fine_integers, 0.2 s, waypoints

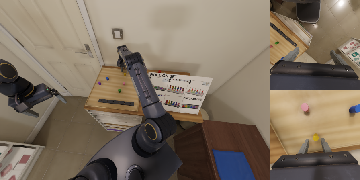R 653 -359 67, 0 0 -100, 75 66 0, 42. L 414 167 324, 0 0 -100, 0 100 0, 110. Base. Head -35 55. Camera 33 -42 739, 47 -33 -82, -58 -82 0
65273,-35855,6726,-12997,-28554,-18,4228,41398,16706,32363,2,-31397,-5,11000,0,0,0,-6146,9615

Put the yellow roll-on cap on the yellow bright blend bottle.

65582,-35793,6029,-13049,-28575,-74,4228,41343,16688,32385,0,-31406,-1,11000,-5,-1,1,-6142,9614
